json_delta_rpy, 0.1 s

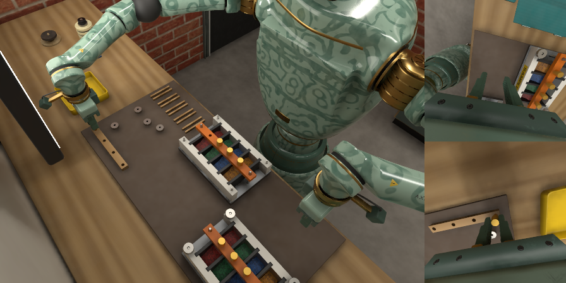R 640 -352 860, 0 0 -100, -1 -100 0, 17. L 405 282 955, 0 0 -100, 100 0 0, 36. Base. Camera 737 325 1597, -37 -43 -82, -76 65 1

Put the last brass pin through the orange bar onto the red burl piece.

{"right": {"position": {"x": -1.0, "y": 2.1, "z": 14.9}, "grip": 0.11}}
